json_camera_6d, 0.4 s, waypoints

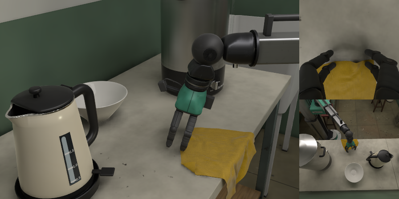R 80 94 845, -21 85 49, 26 -43 86, 77, tips 19 -46 147, 18 47 147, -18 50 147, -18 -44 146. Camera 479, -3 -90 -44
{"arm": {"position": [0.080, 0.094, 0.845], "rotation": [-0.942, -0.310, 0.127, 0.259, -0.433, 0.863], "gripper": 0.077, "thumb": [0.019, -0.046, 0.147], "index": [0.018, 0.047, 0.147], "middle": [-0.018, 0.050, 0.147], "ring": [-0.018, -0.044, 0.146]}}

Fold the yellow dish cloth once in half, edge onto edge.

{"arm": {"position": [0.039, 0.086, 0.866], "rotation": [-0.895, -0.383, 0.229, 0.388, -0.414, 0.823], "gripper": 0.077, "thumb": [0.019, -0.046, 0.147], "index": [0.018, 0.047, 0.147], "middle": [-0.018, 0.048, 0.148], "ring": [-0.018, -0.044, 0.147]}}
